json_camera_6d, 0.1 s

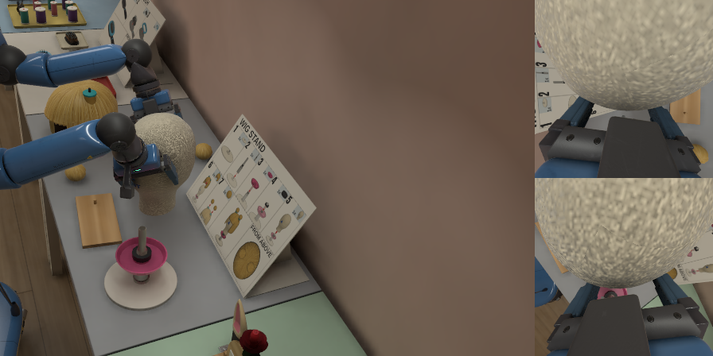R -265 10 1283, 14 45 88, 98 -21 -5, 94. L -265 -95 1422, 24 92 30, -97 26 -1, 94. Base. Camera 1826, 15 -79 -60
{"right": {"position": [-0.265, 0.010, 1.283], "rotation": [-0.165, -0.869, 0.466, 0.977, -0.210, -0.045], "gripper": 0.094}, "left": {"position": [-0.265, -0.095, 1.422], "rotation": [0.087, 0.282, -0.955, -0.966, 0.257, -0.012], "gripper": 0.094}, "base": [0.000, 0.000, 0.000]}

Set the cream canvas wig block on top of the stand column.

{"right": {"position": [-0.265, 0.002, 1.289], "rotation": [-0.163, -0.879, 0.448, 0.977, -0.207, -0.050], "gripper": 0.094}, "left": {"position": [-0.262, -0.091, 1.412], "rotation": [0.068, 0.251, -0.966, -0.968, 0.252, -0.003], "gripper": 0.094}, "base": [0.000, 0.000, 0.000]}
